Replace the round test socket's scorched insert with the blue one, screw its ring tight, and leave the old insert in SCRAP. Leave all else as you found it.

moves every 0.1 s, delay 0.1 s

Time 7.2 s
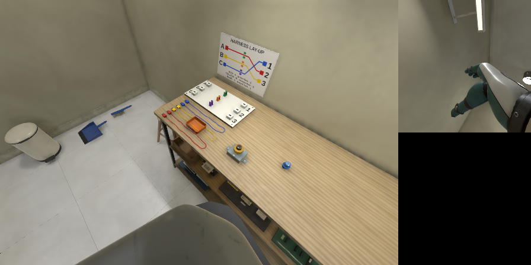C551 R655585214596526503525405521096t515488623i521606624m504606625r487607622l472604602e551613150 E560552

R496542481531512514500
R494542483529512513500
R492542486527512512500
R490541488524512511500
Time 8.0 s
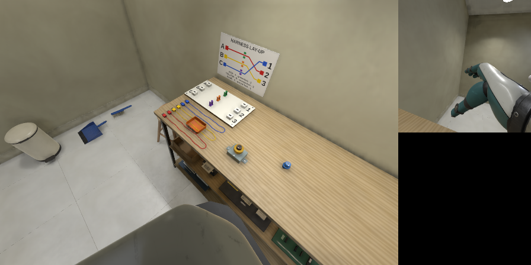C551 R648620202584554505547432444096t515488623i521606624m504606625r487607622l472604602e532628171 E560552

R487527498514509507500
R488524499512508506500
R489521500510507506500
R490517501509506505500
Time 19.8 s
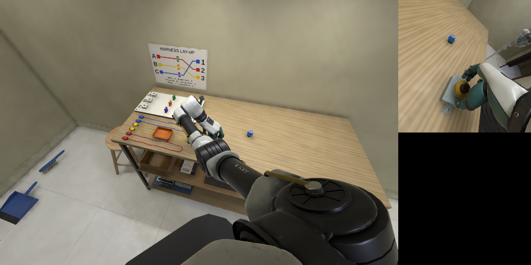C548 R519661389500600500596500471058t515511624i524583625m506583625r490540566l478539560e513604319 E469548

Rt500507500i500496500m500495500r500500499l501500499
Rt500503500i500495500m500495500r500500501l501500500
Rt500502500i500498500m500498500
Rt501513498i499494499m500495498r500500499l500500499
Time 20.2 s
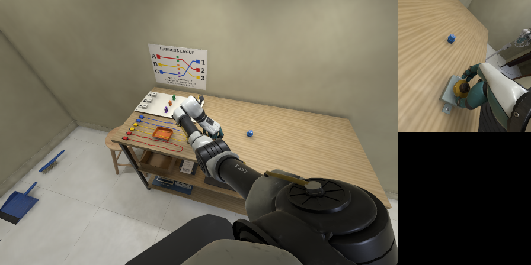C548 R519661389500600500596500471050t515515625i524580625m506579625r490540566l479539559e513604319 E469548

Rt502525495i499490499m500490497r500500497l500500497
Rt503530492i499487498m500487496
Rr500500497l501500497
Rt502531491i499485497m500486497r500500497
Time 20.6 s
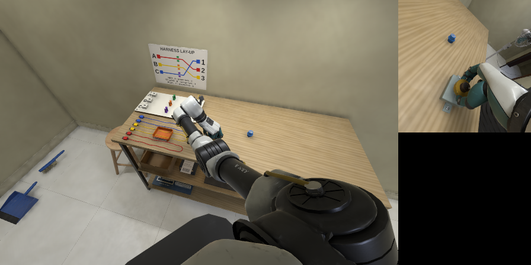C548 R519662389500600500596500471041t516519624i523575625m506575624r490540564l479539557e513604319 E469548

R502498498500499500500l501501498
R502498498500493500500r500500497l500500498
R501498498500485500500l500500498
R501498499501477500500t502529492i498488498m499488497r500501497l500500498
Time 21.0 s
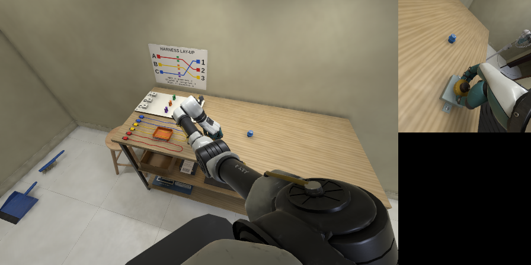C548 R519661389500600500596500472041t516519624i524574625m507574625r490540561l479540555e514605318 E469548

R501498499501470500500t501527493i498489498m499489497l500501498
R501498499501459500500t501525493i499490498m500490497r500501498
R501498498500449500500t501524494r500501498l500501499
R501498498500443499500m500491497l500501499
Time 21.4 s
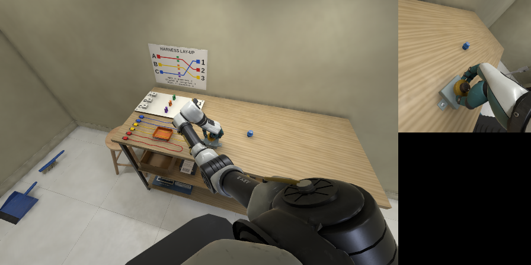C548 R519661389499600500599501514041t516519624i523574625m506574625r490541558l479540552e518615309 E469548

R501498499501442499500r499501499
R500498499501442500500t500523494i499491498m500491498r499502499
R500497498501442500500
R500497499501442500500t500524494i499490498
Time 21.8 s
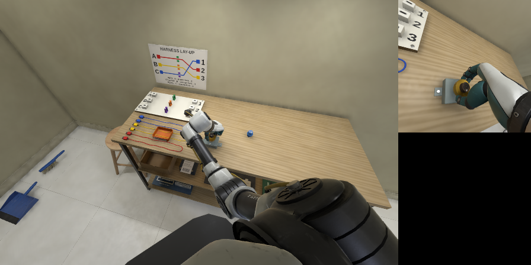C548 R519662389500600499561501580041t516519624i524574625m506574624r490542556l478541551e531626295 E469548

R500497499501442500500t500526494i499488498m499489497
R500497499501442501500t500527493m499488497
R500497499500442501500i498487498
R500497499500444501500t500526493
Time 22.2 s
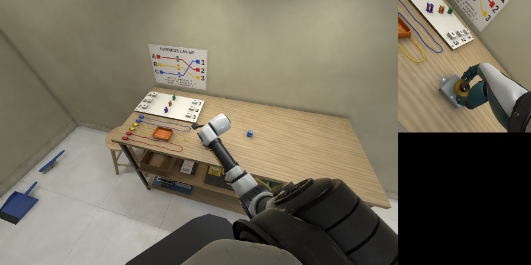C548 R519662389501600500487501599041t516519624i524575625m506575625r490543556l478541551e551626292 E469548

R500497498500446500500t500525493
R500497498500448500500
R500497499500449501500t500524494i499487497
R500497499500449501500
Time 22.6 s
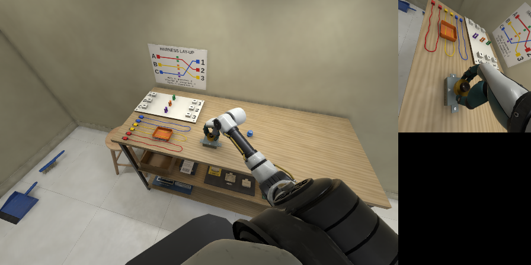C548 R518661389501600500423501564041t516520624i523575625m506575625r490543556l478541551e564618300 E469548

R500497499500448501500
R500497499500449500500t500523495i499488498m500488497
R500497499500452500500
R500497499500455500500
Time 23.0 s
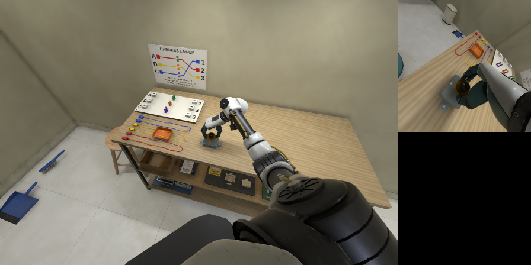C548 R518661389500600500400500500041t515520624i524575625m506575625r490543556l478541551e557610314 E469548

R500497498500461500500t500523494m500488496
R500497498500468500500
R500497498500475499500
R500497498500485499500
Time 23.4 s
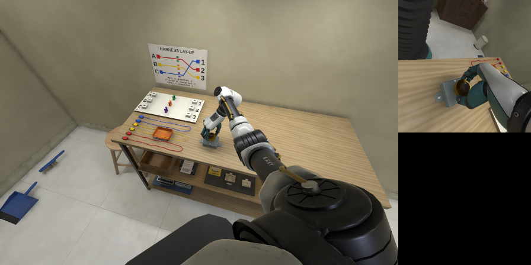C548 R519661389499600500415500448041t515520624i524575625m506575625r490543556l478541551e541599327 E469548

hold
Rt501524493i499487497
hold
Rt501523494
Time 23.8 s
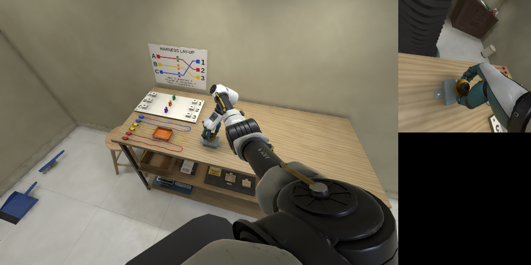C548 R519661389500600500422500437041t515520624i524575625m506576625r490543556l478541551e536593331 E469548

Rt500511498i499494499m500494498
R499496497t500500501i500501500m500501500
R500496498500506500500t500498500i500503500m500502500
R500496498500516500500t500496500i500504500m500504500
R500497498500525500500i500504500
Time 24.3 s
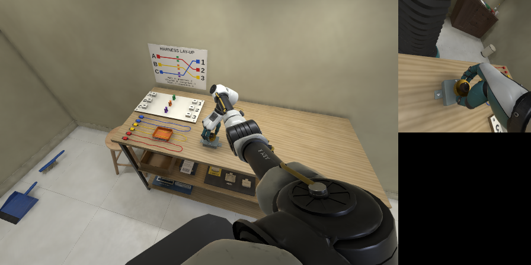C548 R519661389500600500421500439045t515518625i524577625m506577625r490543556l478541551e537595330 E469548

R500498497500534500500
R500498497500539500500t500498500i500500501m500499500r500499502l500499502
R499499497500544501500i500499500m500499500r500498506l501498505
R498498498500549501500r500499504l500499504
